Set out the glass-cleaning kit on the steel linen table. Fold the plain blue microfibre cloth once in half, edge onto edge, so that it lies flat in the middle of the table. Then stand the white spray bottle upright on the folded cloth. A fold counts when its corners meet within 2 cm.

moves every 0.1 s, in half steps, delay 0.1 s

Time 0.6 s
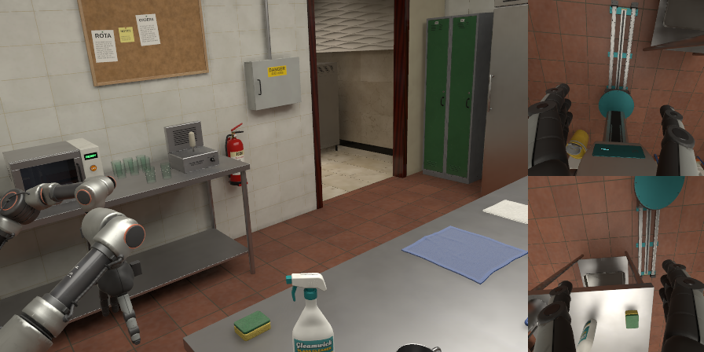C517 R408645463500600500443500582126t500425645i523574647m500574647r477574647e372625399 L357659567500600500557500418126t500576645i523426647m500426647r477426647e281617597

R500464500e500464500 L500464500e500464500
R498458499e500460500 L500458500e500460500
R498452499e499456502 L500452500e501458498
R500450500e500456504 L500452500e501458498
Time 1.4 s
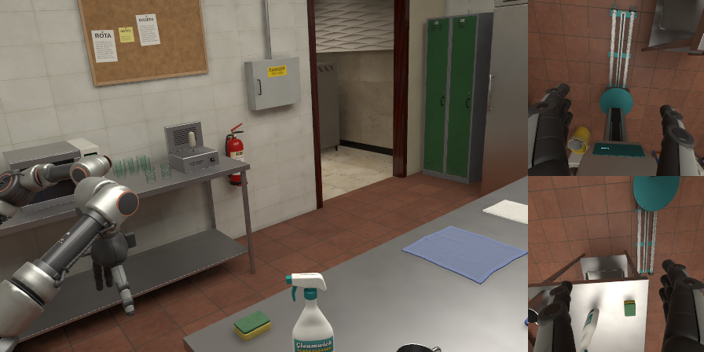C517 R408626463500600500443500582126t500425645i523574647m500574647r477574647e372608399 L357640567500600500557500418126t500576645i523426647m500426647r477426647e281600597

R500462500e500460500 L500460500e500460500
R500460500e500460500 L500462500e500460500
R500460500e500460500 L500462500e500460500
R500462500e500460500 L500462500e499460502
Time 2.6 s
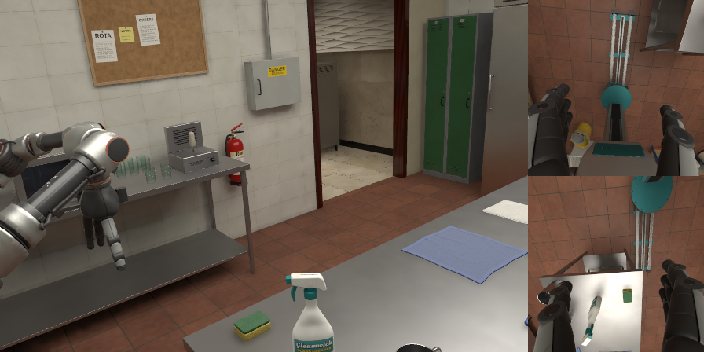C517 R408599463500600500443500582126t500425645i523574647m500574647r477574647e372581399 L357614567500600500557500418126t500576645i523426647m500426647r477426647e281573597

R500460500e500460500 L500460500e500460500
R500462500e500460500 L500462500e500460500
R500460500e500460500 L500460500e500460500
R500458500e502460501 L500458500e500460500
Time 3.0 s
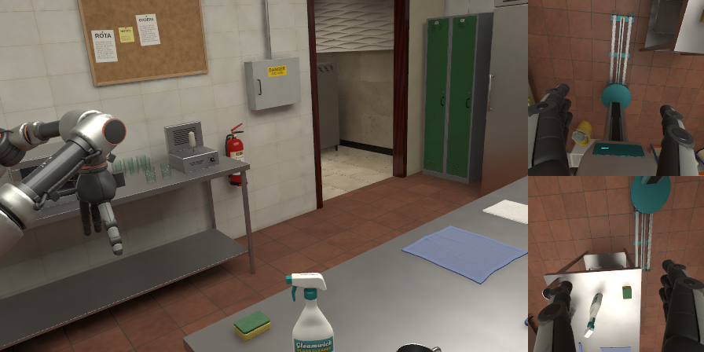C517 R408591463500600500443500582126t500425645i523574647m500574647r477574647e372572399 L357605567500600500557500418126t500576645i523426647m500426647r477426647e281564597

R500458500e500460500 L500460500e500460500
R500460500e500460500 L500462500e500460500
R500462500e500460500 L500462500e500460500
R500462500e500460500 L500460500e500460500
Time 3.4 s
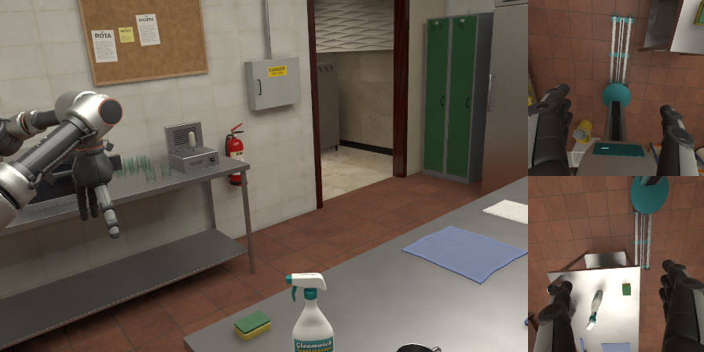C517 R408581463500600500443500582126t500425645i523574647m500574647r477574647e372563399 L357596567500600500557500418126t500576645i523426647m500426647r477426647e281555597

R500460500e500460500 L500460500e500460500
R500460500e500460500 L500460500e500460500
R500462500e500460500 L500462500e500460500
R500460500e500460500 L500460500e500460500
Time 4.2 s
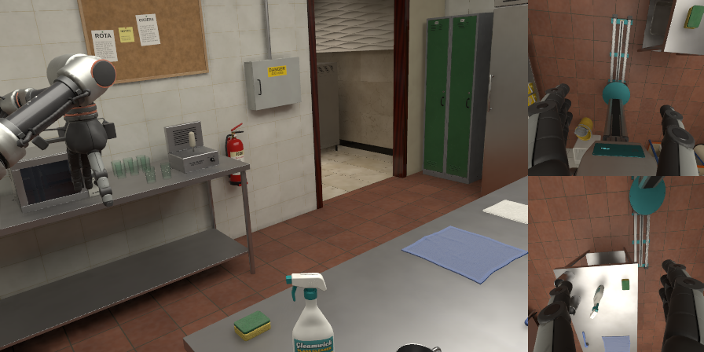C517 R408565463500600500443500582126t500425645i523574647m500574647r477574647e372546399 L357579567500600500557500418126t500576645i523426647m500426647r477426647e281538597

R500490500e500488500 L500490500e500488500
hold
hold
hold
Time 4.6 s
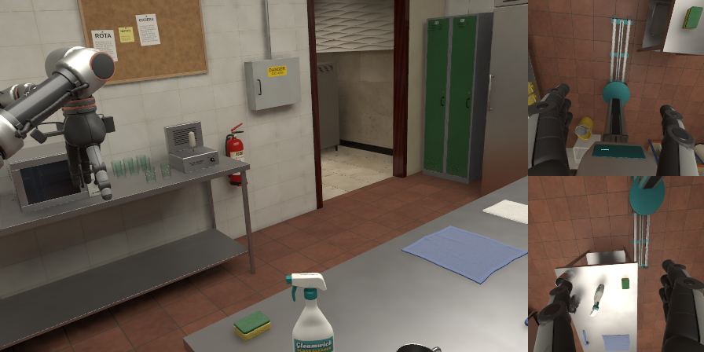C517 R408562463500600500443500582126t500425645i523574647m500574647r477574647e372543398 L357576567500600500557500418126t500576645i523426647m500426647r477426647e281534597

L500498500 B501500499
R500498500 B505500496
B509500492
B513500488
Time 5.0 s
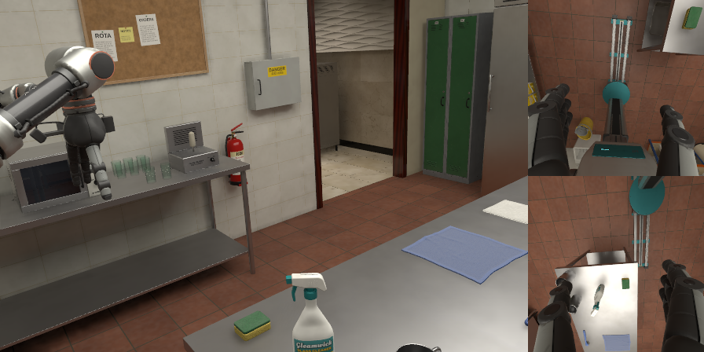C517 R408562462500600500443500582126t500425645i523574647m500574647r477574647e372543398 L358576567500600500557500418126t500576645i523426647m500426647r477426647e282534598

B518500484
B522501480
B526501477
B531501473
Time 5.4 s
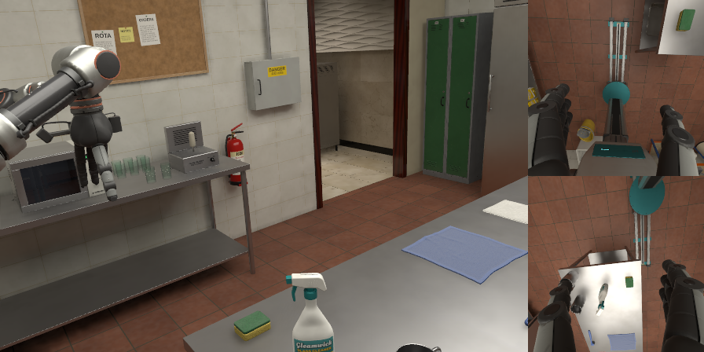C517 R413562459500600500447500585126t500425645i523574647m500574647r477574647e374543397 L368576567500600500553500415126t500576645i523426647m500426647r477426647e294534601

B535503470
B539504467
B543504464
B547506461
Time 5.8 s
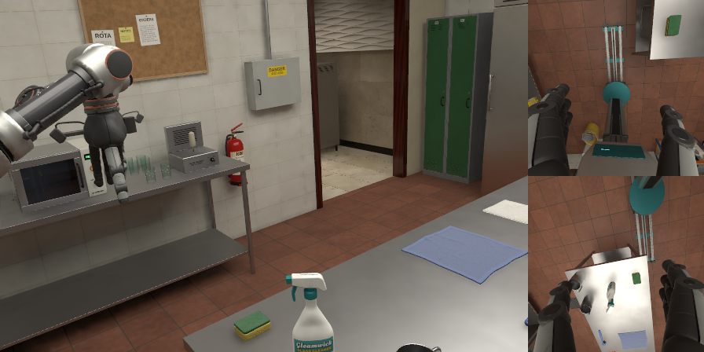C517 R421562455500600501454500589126t500425645i523574647m500574647r477574647e378543396 L384576566500600500546500411126t500576645i523426647m500426647r477426647e316534606

B550509458
B553511456
B557514454
B560517452
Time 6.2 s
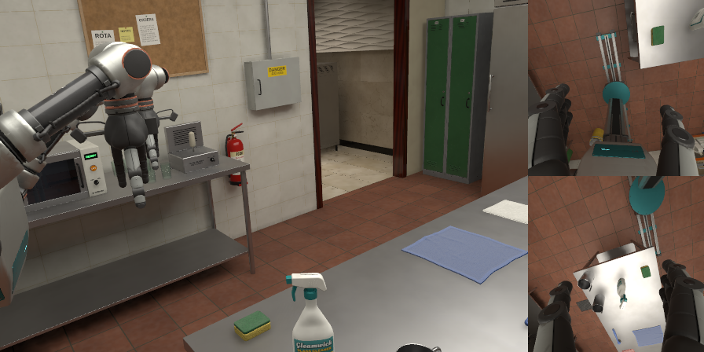C517 R434562449500600501467500594126t500425645i523574647m500574647r477574647e382543397 L413576563500600500533500406126t500576645i523426647m500426647r477426647e348534613

B562519449
B563522448
B564526447
B565529446
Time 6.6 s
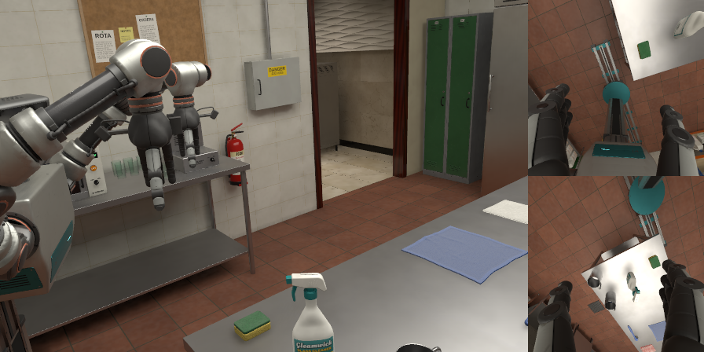C517 R445562445500600500480500598126t500425645i523574647m500574647r477574647e387543401 L440576562500600500520500402126t500576645i523426647m500426647r477426647e386534620

B565533445
B564536445
B563538445
B561541445
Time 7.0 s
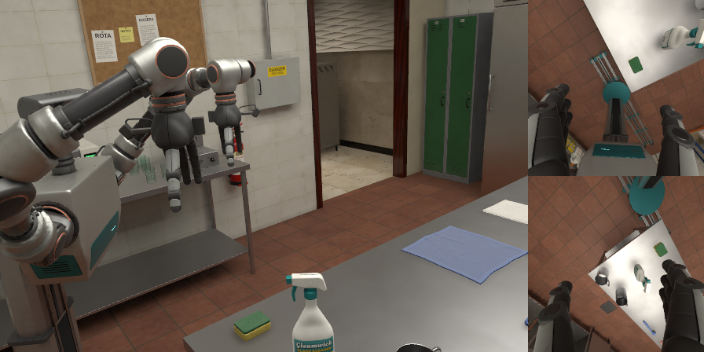C517 R457562443500600500498500600126t500425645i523574647m500574647r477574647e391543410 L474576558500600500502500400126t500576645i523426647m500426647r477426647e427534625

B558543445
B556545446
B553546447
B549547448
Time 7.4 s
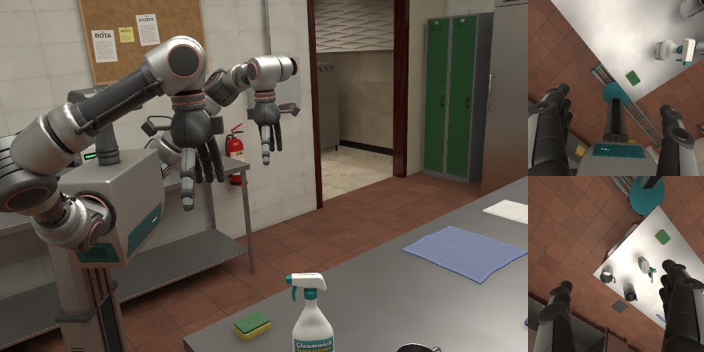C517 R465562443500600500515500599126t500425645i523574647m500574647r477574647e394543422 L501576554500600500485500401126t500576645i523426647m500426647r477426647e466534628

B545547449
B542547451
B538546453
B534544455
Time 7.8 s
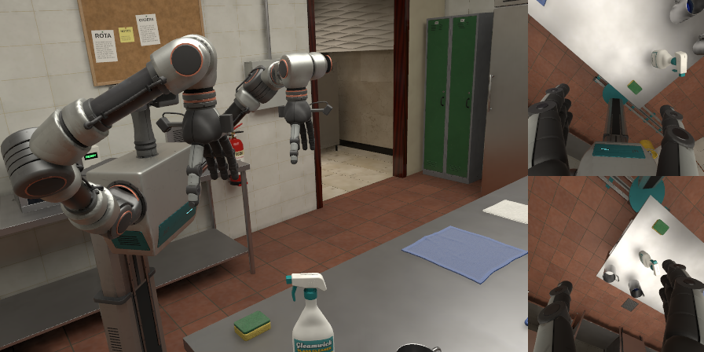C517 R469562447500600500531500595126t500425645i523574647m500574647r477574647e396543437 L522576551500600500470500405126t500576645i523426647m500426647r477426647e499534629

B531543457
B527541460
B523538463
B520535466
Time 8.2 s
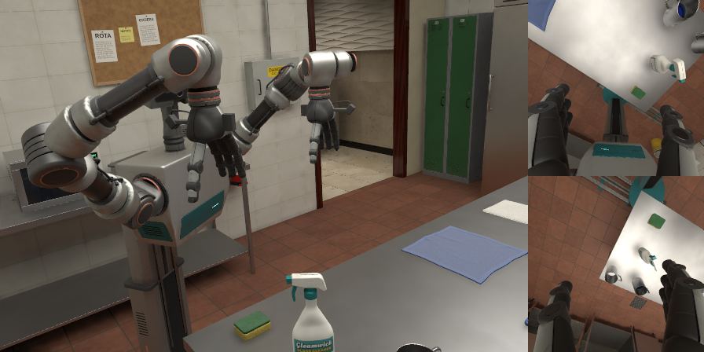C517 R470562451500600500542500591126t500425645i523574647m500574647r477574647e396543451 L535576548500600500459500409126t500576645i523426647m500426647r477426647e524534628

B517532469
B515529472
B512525475
B509522479
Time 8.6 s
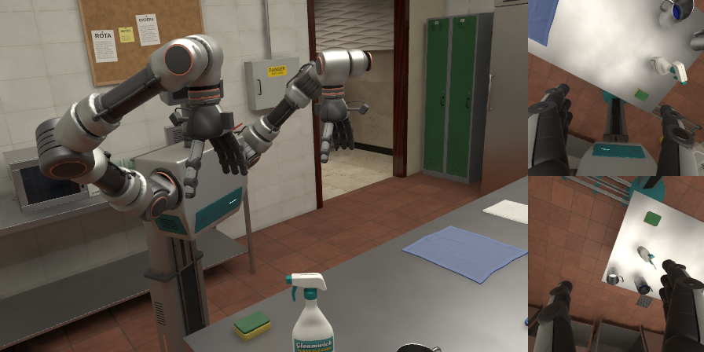C517 R470562456500600500551500586126t500425645i523574647m500574647r477574647e396543463 L544576545500600500449500414126t500576645i523426647m500426647r477426647e540534627

B508518483
B506514487
B504510490
B502504494
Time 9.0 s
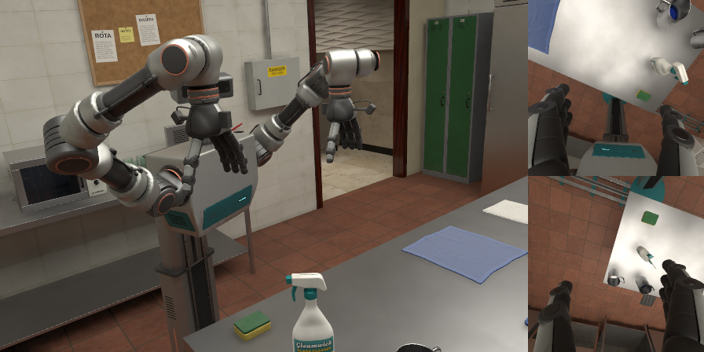C517 R469562459500600500556500583126t500425645i523574647m500574647r477574647e396543470 L548576544500600500444500417126t500576645i523426647m500426647r477426647e549534626

hold
hold
hold
hold
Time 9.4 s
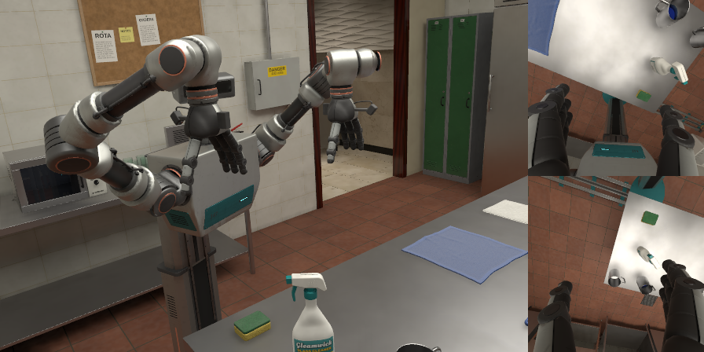C517 R468562459500600500557500582126t500425645i523574647m500574647r477574647e395543471 L549576543500600500443500418126t500576645i523426647m500426647r477426647e550534625

hold
L532528521500490500500
L558556540500480500500
L568568547500476500500
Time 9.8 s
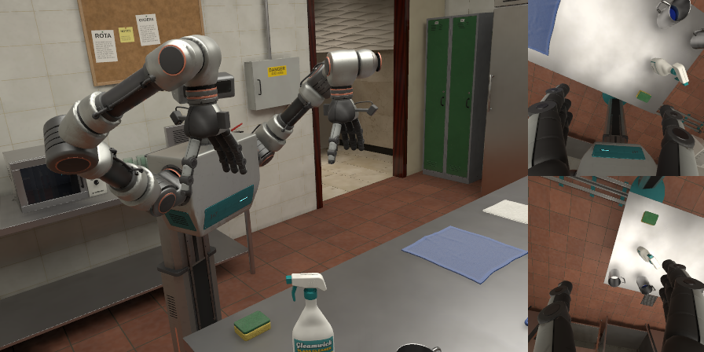C517 R468562459500600500557500582126t500425645i523574647m500574647r477574647e395543471 L551578545500600500446500416126t500576645i523426647m500426647r477426647e552535627

L569566548500476500500
L569566548500476500500e532524551
L566564546500476500500e526524548
L564564546500476500500e527528544
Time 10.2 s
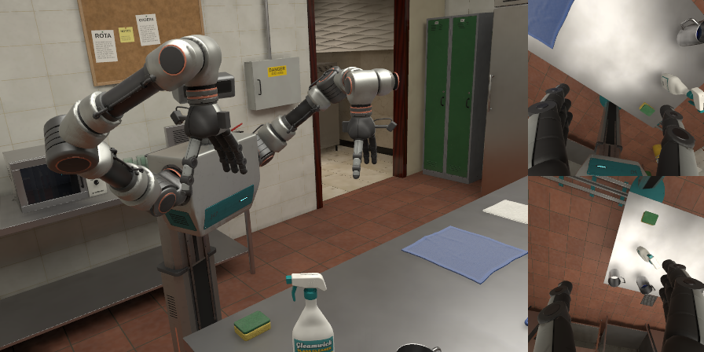C517 R468562460500600500557500582126t500425645i523574647m500574647r477574647e395543471 L566593556500600500462500408126t500576645i523426647m500426647r477426647e560541639

L566566546500476500500e528532542
L568566547500476500500e524530540
L569566548500476500500e529542538
L569566546501474498500e532554538
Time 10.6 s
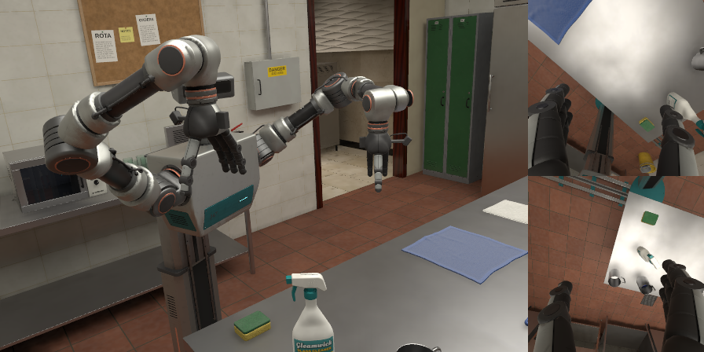C517 R468562460500600500557500582126t500425645i523574647m500574647r477574647e395543471 L580608566499600500479500402126t500576645i523426647m500426647r477426647e566548648

L569564546501476498500e525548534
L566564546500476500500
L566564546500476500500e521550534
L566566546501476498500e521552529
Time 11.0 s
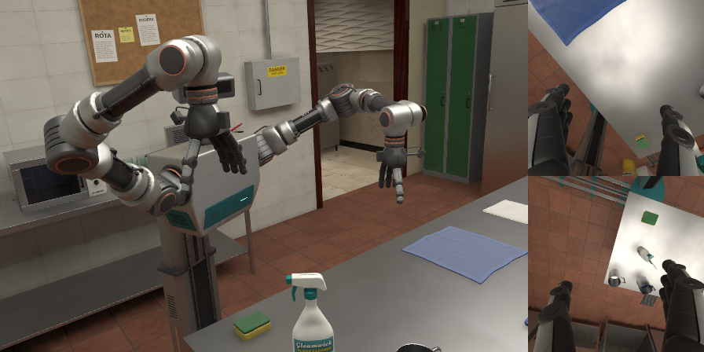C517 R468562460500600500557500582126t500425645i523574647m500574647r477574647e395543471 L595622577499600500498500400126t500576645i523426647m500426647r477426647e571558656

L568566547501476498500
L569566546500476500500
L567566545500476500500e512548520
L566566546499476497500e512550520
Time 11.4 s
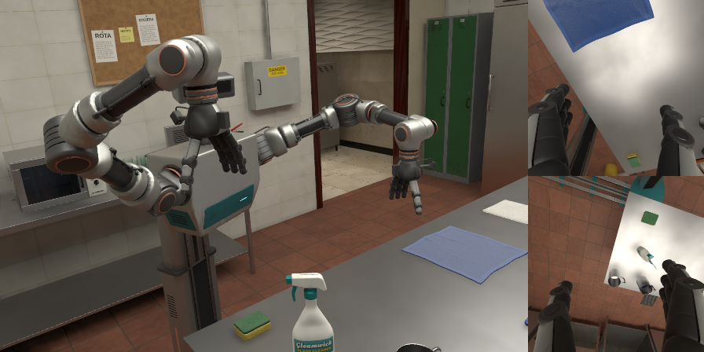C517 R468562460500600500557500582126t500425645i523574647m500574647r477574647e395543471 L610637587499600500517500401126t500576645i523426647m500426647r477426647e575569662

L568566547499476497500
L568564547501476498500
L566564546501476498500
L567566545501476498500
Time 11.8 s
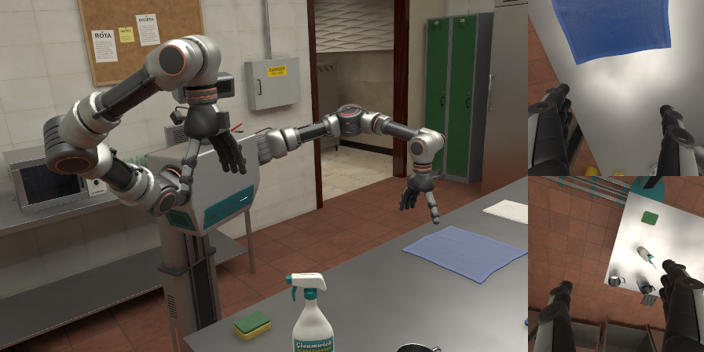C517 R468562460500600500557500582126t500425645i523574647m500574647r477574647e395543471 L625652598499600500535500406126t500576645i523426647m500426647r477426647e578579664

L567566545501476498500
L562566542498478499500
L556564539498482499500
L545564531501486498500
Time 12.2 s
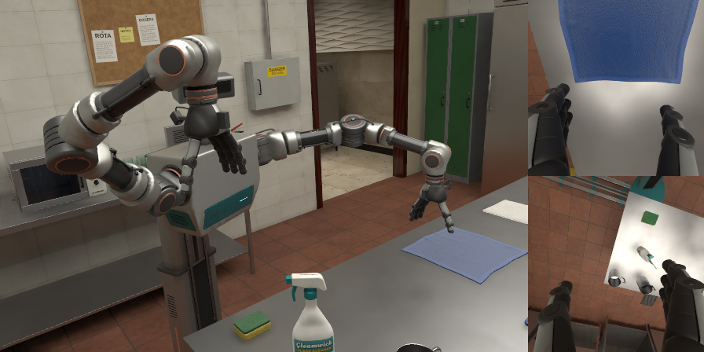C517 R468562460500600500557500582126t500425645i523574647m500574647r477574647e395543471 L639666608499600500551500414126t500576645i523426647m500426647r477426647e579590662

L533560520501492498500
L521554511501496498500
L514546508
L506528506
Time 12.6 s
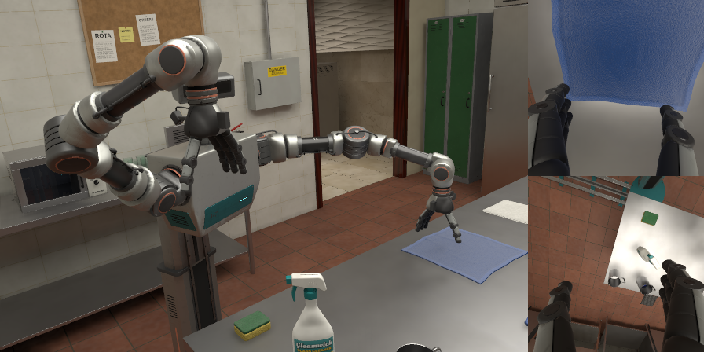C517 R468562460500600500557500582126t500425645i523574647m500574647r477574647e395543471 L647680613499600500557501418126t500576645i523426647m500426647r477426647e580600657

hold
hold
hold
L501500498
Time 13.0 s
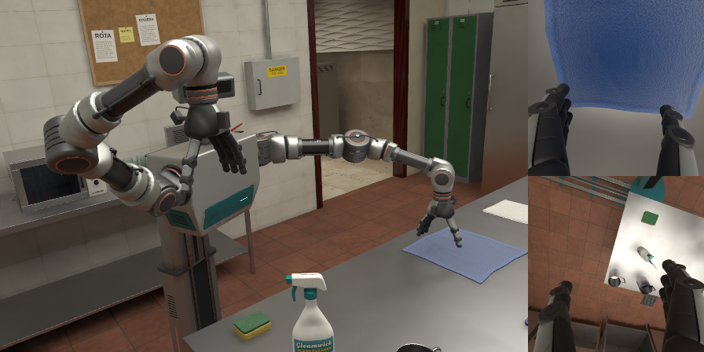C517 R468562460500600500557500582126t500425645i523574647m500574647r477574647e395543471 L648683614500600500557500418126t500576645i523426647m500426647r477426647e580602656

hold
L500512500
L498534499
L498552499498500499500
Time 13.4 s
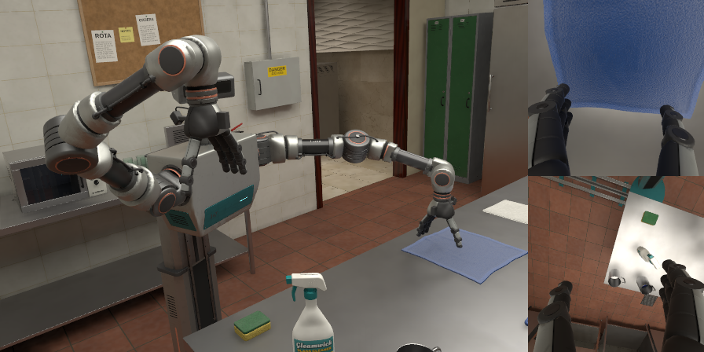C517 R468562460500600500557500582126t500425645i523574647m500574647r477574647e395543471 L648684614500600500557500418126t500576645i523426647m500426647r477426647e580603656

L500560500
L500552500
L500536500
L500524500
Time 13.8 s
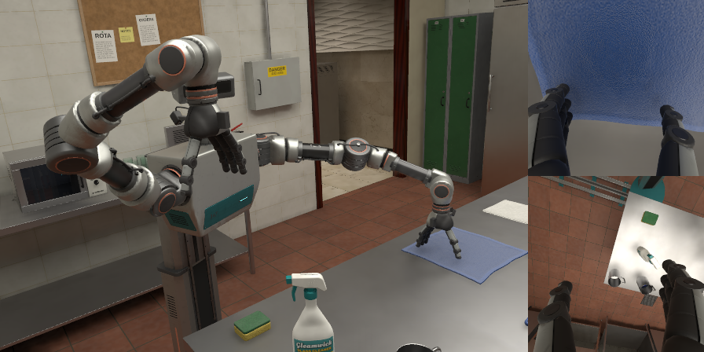C517 R468562460500600500557500582126t500425645i523574647m500574647r477574647e395543471 L648696614500600500557500418126t500576645i523426647m500426647r477426647e579610653

L498520499
L500514500
hold
hold
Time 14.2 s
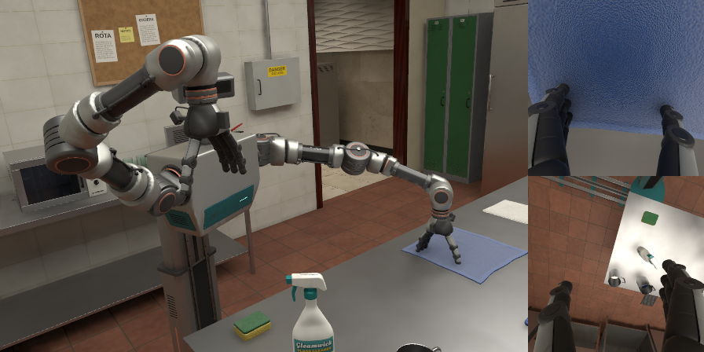C517 R468562460500600500557500582126t500425645i523574647m500574647r477574647e395543471 L647700614500600499557500418126t500576645i523426647m500426647r477426647e579613652

hold
R509512516500494500500t500502500i500498500m500498500r500498500e504510493 L489504492
R517522532500488500500t500508500i500492500m500492500r500492500e508518486 L474504481500500500500
R519526537500486500500t500512500i500488500m500488500r500488500 L459504471
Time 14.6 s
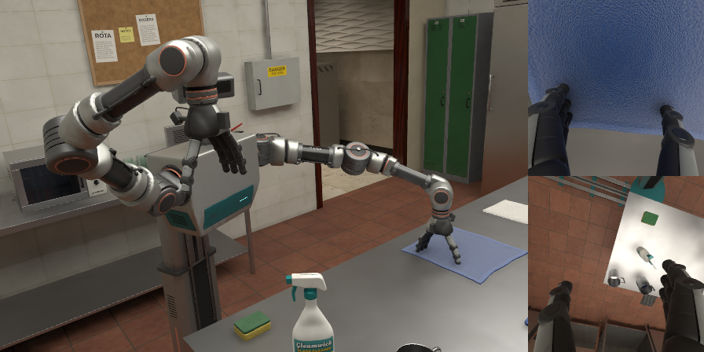C517 R469563461500600500555500583126t500425645i523573647m500573647r477573647e396544470 L646700613500600500557500418126t500576645i523426646m500426646r477426646e579613652

R520528535500488500500t500511500i500489500m500489500r500489500 L447504463500500500500e505470516
R520528535500488500500t500509499i500490499m500490499r500490499 L440504459e502466513
R519526537502486501500t500507499i500489499m500489499r500489499 L435504456e502472510
R519526537503486499500t500506500i500489500m500489500r500489500 L435504456
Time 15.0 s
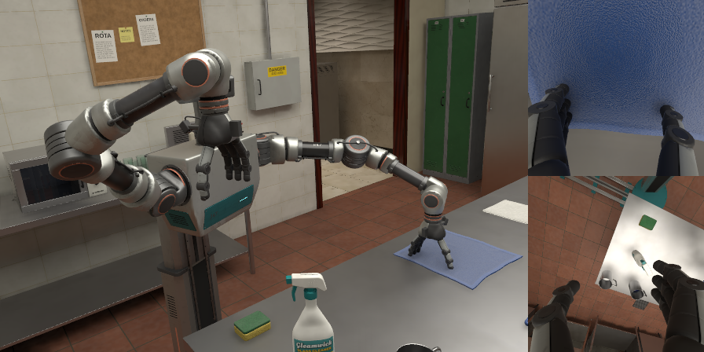C517 R473569469500600499547501588105t500437646i523560647m500560647r477560647e397545469 L636700606500600500557500418126t500576645i523426646m500426646r477425646e580607655

R520528535501486498500t500506500i500488500m500488500r500488500 L436504454
R520528535500486500500t500507500i500487500m500487500r500487500 L436504454r500501500e501498498
R520526535502486501500t500508500i500488500m500488500r500488500 L436504454i500501501m500501501r500502501e500500496
R519526537502486501500t500509500i500489500m500489500r500489500 L435504456e501494489
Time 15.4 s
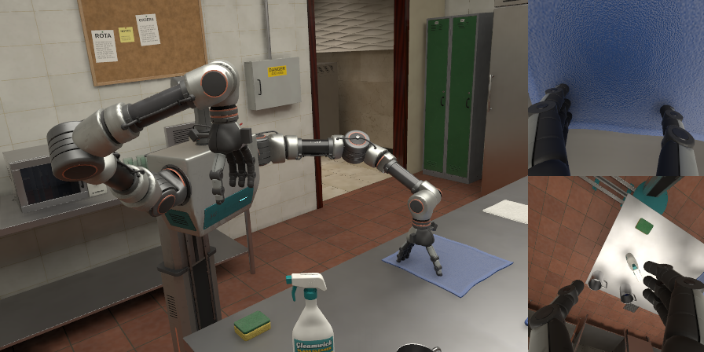C517 R476575477500600500537500593085t500444645i523546647m500546647r477546647e399546468 L622700596500600500557500418126t500576645i523426646m500426646r477425646e580603656

R520528535501486498500t500510500i500495500m500495500r500495500 L435504456e501494485
R520528535501488498500t500510500i500495500m500495500r500495500 L435504456
R520526535500488500500t500511500 L434504454i500502500m500502500
R520526535500486500500t500510499 L436504454
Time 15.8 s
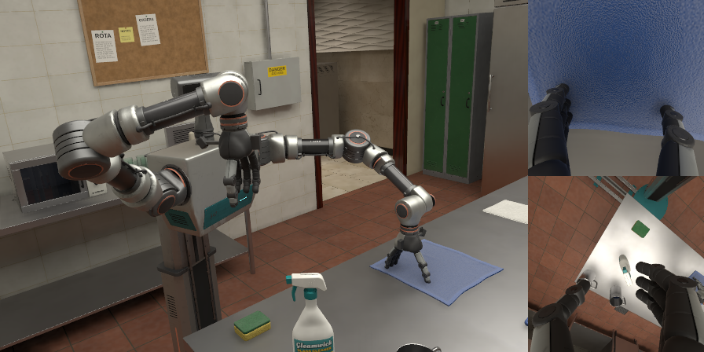C517 R480581486500600500527500596066t500453645i523537647m500537647r477537647e403545468 L609700586500600500557500418126t500576645i523426647m500426647r477426647e580602652

R519526537502486501500t500502500i500497500m500497500r500497500 L436504454t500499501
R519526537502486501500t500511498i500493499m500493499r500493499 L436504454
R520528535501486498500t500504500i500499500m500499500r500499500 L434504454
R518528534501486498500t500509499i500497500m500497500r500497500 L433504455
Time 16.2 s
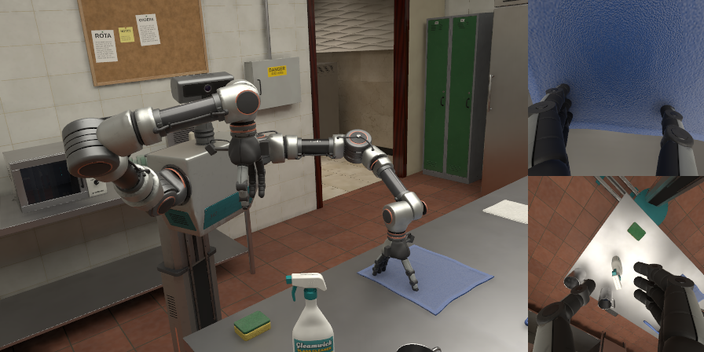C517 R484587494499600500517500599055t500461645i523533646m500533646r477533646e408545468 L595700576500600500557500418126t500576645i523427647m500427647r477426647e580600646

R518526534500486500500t500499500i500503500m500503500r500503500e522492505 L433504455t500498500e494492456
R520526535500488500500i500503500m500503500r500503500e523490508 L436504454
R519526537501488498500 L436504454m500500501
R519528537503486499500 L435504456i500499500m500499500
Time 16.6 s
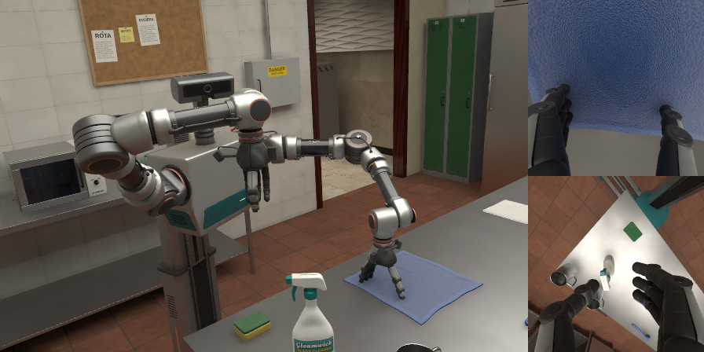C517 R488593502500600499507501600050t500465644i523533646m500533646r477533646e413543469 L581700566500600500557500418126t500575645i523427647m500427647r477426647e579599637

R520528535502486501500 L435504456
R518528534500486500500 L436504454m500501500
R518526534500486500500 L437504457
R519526537501486498500 L448504466
